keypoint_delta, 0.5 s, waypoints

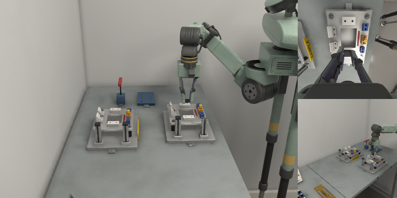R 148 533 1221, -1 100 0, 100 1 2, 19. Base. Camera 669, 0 40 92, 100 1 0

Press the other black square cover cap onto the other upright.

R553509410519500499482499498 B500500500
